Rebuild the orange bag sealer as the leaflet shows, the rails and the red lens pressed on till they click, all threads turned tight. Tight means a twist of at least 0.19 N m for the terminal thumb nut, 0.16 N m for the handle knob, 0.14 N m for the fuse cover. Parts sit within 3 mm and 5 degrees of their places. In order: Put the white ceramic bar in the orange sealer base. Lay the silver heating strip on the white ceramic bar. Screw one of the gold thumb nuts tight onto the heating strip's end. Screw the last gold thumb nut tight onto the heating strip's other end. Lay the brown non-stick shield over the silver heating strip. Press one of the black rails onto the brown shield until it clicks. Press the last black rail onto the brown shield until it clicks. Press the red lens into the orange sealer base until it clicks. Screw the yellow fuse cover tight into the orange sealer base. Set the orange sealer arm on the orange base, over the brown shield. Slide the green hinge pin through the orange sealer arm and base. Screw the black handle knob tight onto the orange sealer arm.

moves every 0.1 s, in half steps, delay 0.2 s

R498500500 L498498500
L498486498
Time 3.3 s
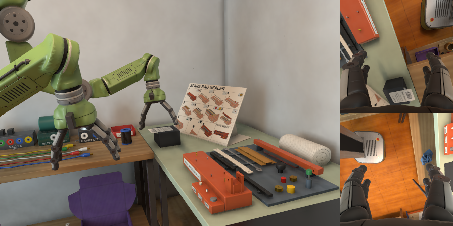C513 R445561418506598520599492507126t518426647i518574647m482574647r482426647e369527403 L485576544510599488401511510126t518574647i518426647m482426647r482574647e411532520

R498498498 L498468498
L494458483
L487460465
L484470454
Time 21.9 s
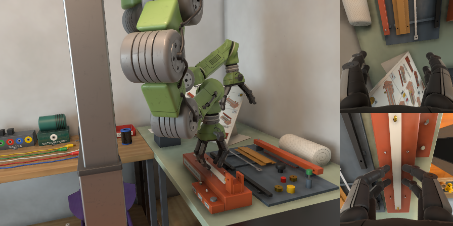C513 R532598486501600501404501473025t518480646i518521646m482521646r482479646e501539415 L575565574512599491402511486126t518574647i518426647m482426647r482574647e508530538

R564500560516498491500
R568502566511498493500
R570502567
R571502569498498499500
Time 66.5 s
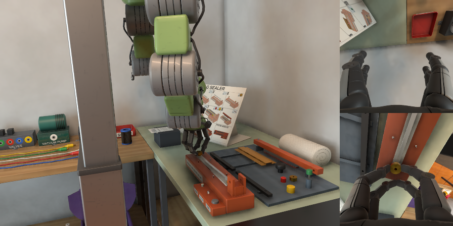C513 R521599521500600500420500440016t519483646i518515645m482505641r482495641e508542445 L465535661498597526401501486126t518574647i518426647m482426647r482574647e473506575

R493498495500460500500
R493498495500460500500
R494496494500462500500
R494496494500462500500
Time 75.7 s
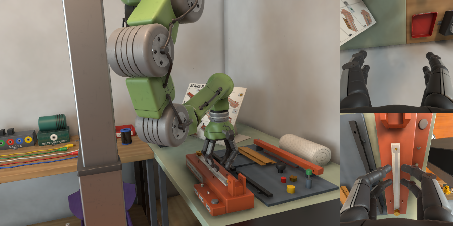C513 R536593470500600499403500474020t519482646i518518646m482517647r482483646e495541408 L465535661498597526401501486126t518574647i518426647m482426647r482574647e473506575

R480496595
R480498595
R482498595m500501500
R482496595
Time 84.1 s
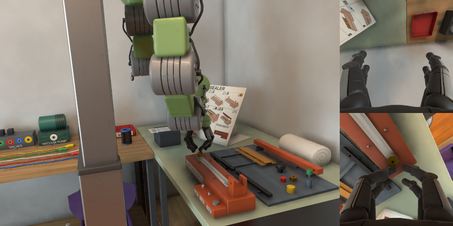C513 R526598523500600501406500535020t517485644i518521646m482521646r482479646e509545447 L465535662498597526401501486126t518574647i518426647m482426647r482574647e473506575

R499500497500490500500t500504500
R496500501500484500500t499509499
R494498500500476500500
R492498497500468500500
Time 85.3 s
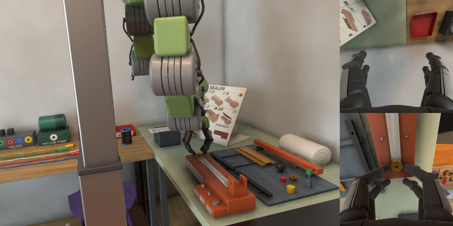C513 R523599521500600500403500478029t518477647i518522646m482522647r482477646e508544446 L465535661498597526401501486126t518574647i518426647m482426647r482574647e473506575

R493498495500464500500
R493500495500464500500
R494498498500464500500
R494498498500468500500
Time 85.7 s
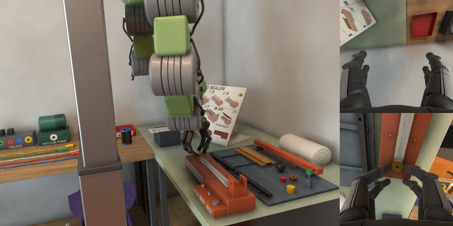C513 R522599521500600500413500452030t518477647i518522646m482522647r482477646e508543445 L465535661498597526401501486126t518574647i518426647m482426647r482574647e473506575

R497500497500476500500
R497500497500484500500e500490500 Le499502502
R499498497500492500500
R499498497502496501500
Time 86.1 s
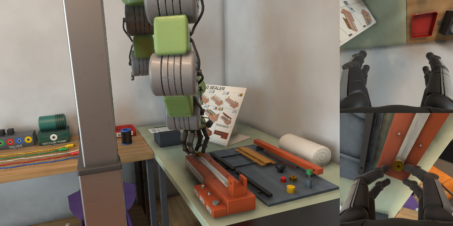C513 R521599521500600500425500434031t518477647i518524647m482522647r482477646e508543445 L465535661498597526401501486126t518574647i518426647m482426647r482574647e473506575

Ri500498500
R501498498500500500500
hold
hold
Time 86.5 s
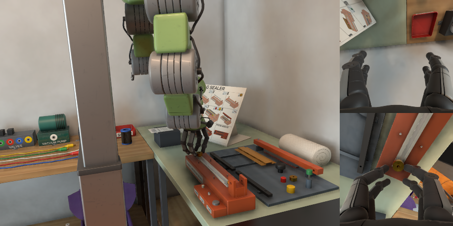C513 R521599520500600500427500432031t518477647i518523647m482522647r482477646e508542444 L465535661498597526401501486126t518574647i518426647m482426647r482574647e473506575

Ri500497499
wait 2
R498500493e499514497
R498500487i500497499e498514493
R500498487e498506493
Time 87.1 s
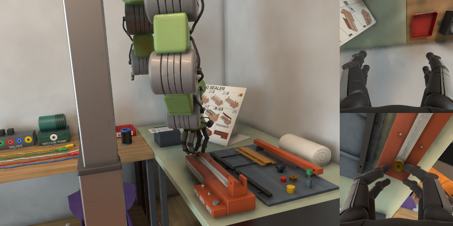C513 R521599520500600500427500432031t518477647i518523647m482522647r482477646e508542444 L465535661498597526401501486126t518574647i518426647m482426647r482574647e473506575

R501498492i500501500e499498497
hold
hold
hold
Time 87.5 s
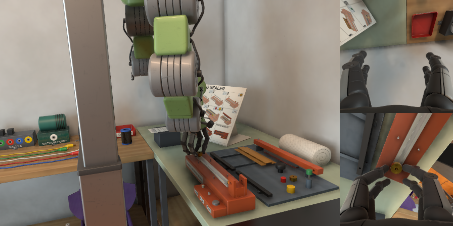C513 R521599519500600500427500432029t518477647i518521646m482522647r482477646e507544443 L465535661498597526401501486126t518574647i518426647m482426647r482574647e473507575

hold
hold
hold
R499498497
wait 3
Rt500506499i500495500m500494500r500505500
R499500497t500512499i500490500m500489500r500511500
Rt500504499i500495499m500494499r500506499
Rt500514494i500479491m500479490r500521491
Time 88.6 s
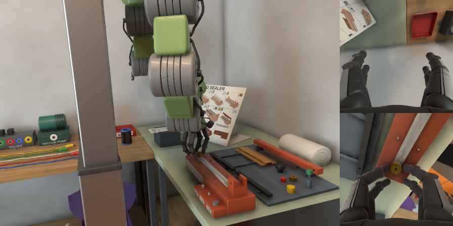C513 R521599519500600500427500432027t518478647i518521646m482521647r482478646e507544443 L465535661498597526401501486126t518574647i518426647m482426647r482574647e473507575

Rt500527485i500462477m500465477r500535478
Rt500534478i500454467m500461470r500539470
R500498500500508500500t500534479i500456468m500468476r500532475
R502498501500524500500t500535479i500454467m500467476r500534475
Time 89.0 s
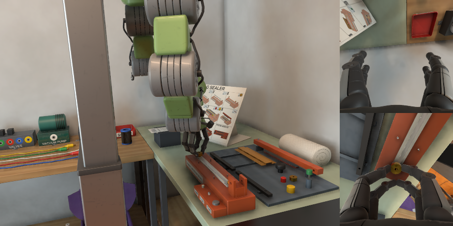C513 R521599519500600500427500432017t518483646i518516646m482505641r482494642e507544443 L465535661498597526401501486126t518574647i518426647m482426647r482574647e473507575

R502498501500534500500
R502498501500536500500
R502498501500538500500
R504498501501538498500
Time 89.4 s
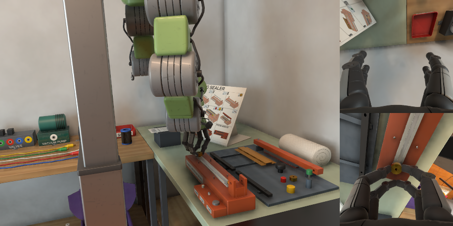C513 R522599519500600500418500443016t517484645i518516645m482504641r482495641e508544443 L465535661498597526401501486126t518574647i518426647m482426647r482574647e473507575

R504498501501540498500
R504498501500540500500
R504498499500540500500
R507498492500540500500
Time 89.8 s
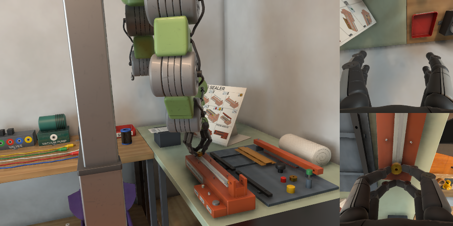C513 R523599520500600500406500467017t515484645i518517645m482504641r482495641e508545444 L465535661498597526401501486126t518574647i518426647m482426647r482574647e473507575

R506498489500540500500
R507498487500540500500
R505498487500532500500t503533480i499455468m500467475
Ri498454467
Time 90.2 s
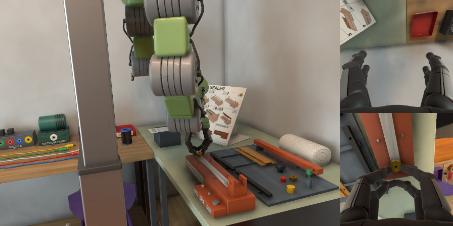C513 R524599521500600500400500495014t516486645i518515645m482504641r482495641e508545445 L465535662498597526401501486126t518574647i518426647m482426647r482574647e473507575

hold
Rt502522486i500461471m500465474r500536474
hold
Rt501517489i500465475m500468478r500532477
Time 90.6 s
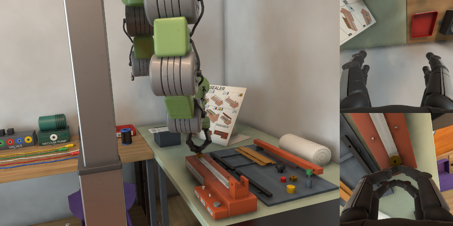C513 R524599522500600501400500509000t517498640i518507642m482504641r482495641e508545445 L465535662498597526401501486126t518574647i518426647m482426647r482574647e473507575

Rt501503498i500482490m500485492r500515492
Rt501486505i500506501m500509503r500492502
Rt501479506i500515503m500518504r500483504
Rt501479506m500517504r500484504
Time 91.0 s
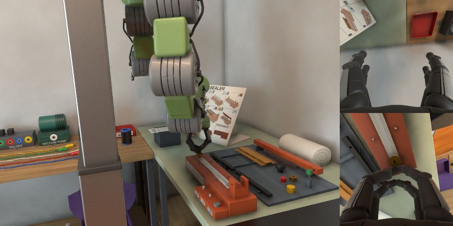C513 R524598521500600501400500510000t517498640i518508643m482505642r482494642e509545445 L465535662498597526401501486126t518574647i518426647m482426647r482574647e473507575

R503508486498500499500t501477507
Rt502477507i500504501
hold
R498500499500496500500t501502500
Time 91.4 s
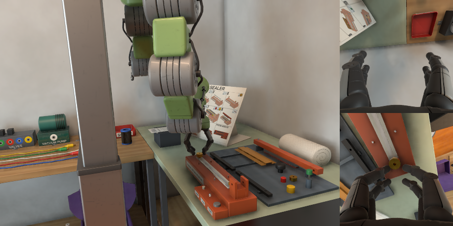C513 R524599520500600500401500510029t518476647i518522646m482522646r482479647e508545444 L465535661498597526401501486126t518574647i518426647m482426647r482574647e473507575

R496500501500490500500t500506499
R496498499500482500500t500506499
R495498496500474500500
R495498496500470500500
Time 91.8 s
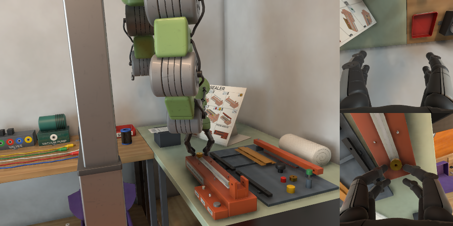C513 R524599520500600500400500505031t519475647i518522647m482522646r482478647e508545444 L465535661498597526401501486126t518574647i518426647m482426647r482574647e473507575

R495498496500468500500
R495500496500466500500
R493500495500466500500
R493498495500466500500
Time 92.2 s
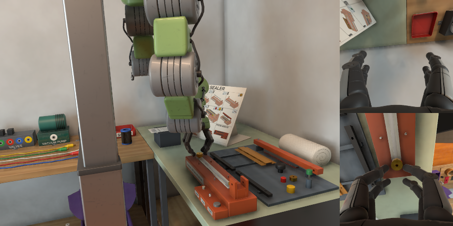C513 R523599519500600500402500482030t519477647i518522647m482522646r482478647e508545444 L465535661498597526401501486126t518574647i518426647m482426647r482574647e473507575

R495498496501468498500
R495500496501468498500
R493500495500466500500
R495498496502468501500
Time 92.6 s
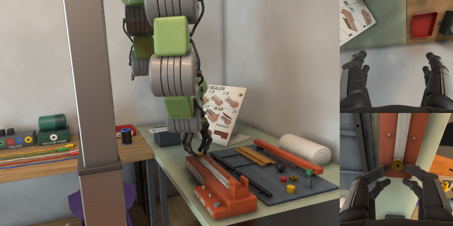C513 R522599519500600500410500457030t519477647i518522647m482522646r482478647e508545444 L465535661498597526401501486126t518574647i518426647m482426647r482574647e473507575

R497498497502470501500
R497498497500476500500
R497500497500484500500
R499500497500490500500
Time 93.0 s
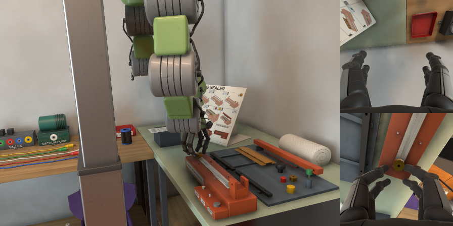C513 R521599519500600500421500439031t519477647i518524647m482522646r482478647e507544443 L465535661498597526401501486126t518574647i518426647m482426647r482574647e473507575

Ri500498500
R499498497500498500500
Ri500497499
hold
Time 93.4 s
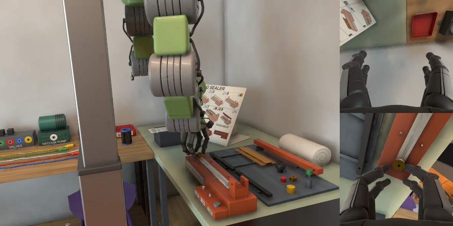C513 R521599519500600500427500432032t519477647i518524647m482522646r482478647e507544443 L465535661498597526401501486126t518574647i518426647m482426647r482574647e473507575

R501500498i500497499
Ri500497499
hold
Ri500496499
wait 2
R501498490
R500498483
R498500487i500496499
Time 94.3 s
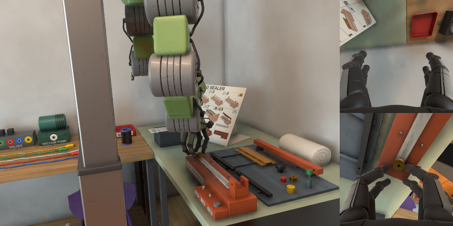C513 R521599519500600500427500432031t519477647i518524647m482522646r482478647e507544443 L465535661498597526401501486126t518574647i518426647m482426647r482574647e473507575

R499500491i500499500
Ri500502501
hold
hold
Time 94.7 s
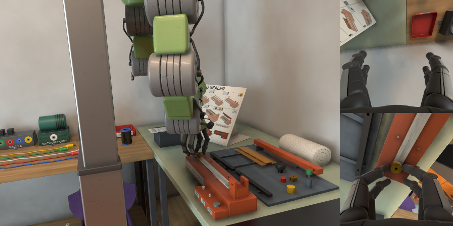C513 R521599516500600500427500432027t519477647i518520646m482522646r482478647e507544440 L465535661498597526401501486126t518574647i518426647m482426647r482574647e473507575

Ri500501500
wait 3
Rt500506500i500494500m500495500r500506500
Rt500512500i500489500m500490500r500511500
Rt500504499i500494499m500495499r500506499
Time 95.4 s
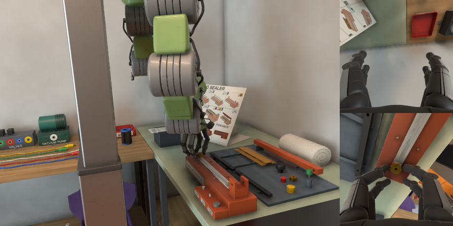C513 R521599516500600500427500432029t519477647i518522647m482522646r482478647e507544440 L465535661498597526401501486126t518574647i518426647m482426647r482574647e473507575

Rt500515493i500478490m500479491r500521490
Rt500528484i500461475m500465478r500535477
Rt500535478i500453466m500461471r500539470
R501496498500508500500i500455467m500467476r500532476
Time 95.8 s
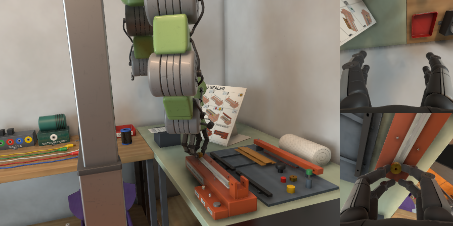C513 R521599516500600500427500432019t519483647i518517647m482511644r482490644e507544440 L465535661498597526401501486126t518574647i518426647m482426647r482574647e473507575

R503496499500524500500t499535478i500453466m500466475r500533475
R504496499500534500500
R504496501501536498500
R502496501501538498500
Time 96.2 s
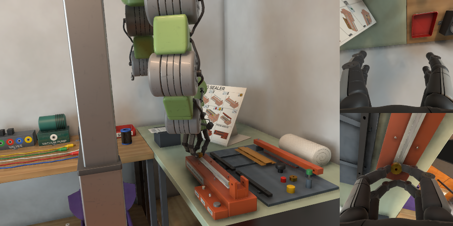C513 R522600517499600500420499441016t517484646i518516646m482505641r482496641e507545441 L465535661498597526401501486126t518574647i518426647m482426647r482574647e473507575

R504496501500538500500
R504496501500538500500
R504496501500540500500t504535479i499452466
R504496501500540500500
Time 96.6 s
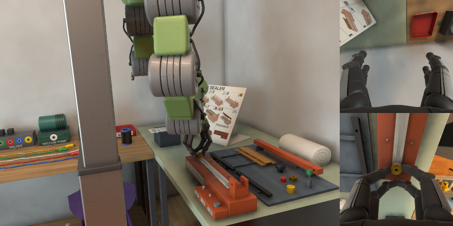C513 R523600517500600500407500464017t515484645i518517646m482505641r482496641e507545441 L465535661498597526401501486126t518574647i518426647m482426647r482574647e473507575

R506498496498540499500
R507498487498540499500
R507498486500540500500
R505498485500530500500
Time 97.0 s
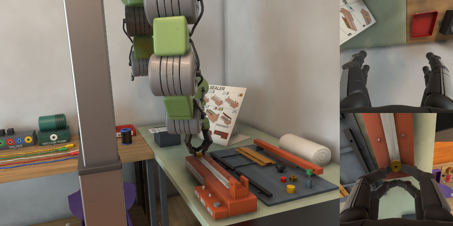C513 R524599519500600500400500492014t517485646i518515646m482505641r482496641e508546443 L465536662498597525401501486126t518574647i518426647m482426647r482574647e472507575

R501498485498516499500
Rt501526483i500459468m500465474r500535474
Rt501520487i500460469m500464474
Rt501489507i500506504m500508506r500492506
